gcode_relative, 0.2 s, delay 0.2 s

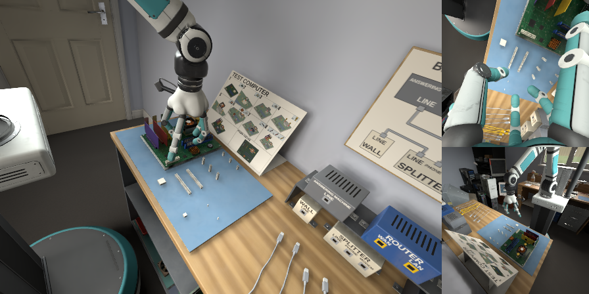R 479 -151 217, 1 0 -100, 85 -53 0, 50, tips 0 -33 147, 112 -37 130, 19 27 147, -19 27 147, -113 -36 129. Base. Camera 206 -556 581, 57 54 -62, 77 -62 17

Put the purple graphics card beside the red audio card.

G91 G1 X0.0 Y0.0 Z0.0 A0.0 B0.0 C0.0 S50.0
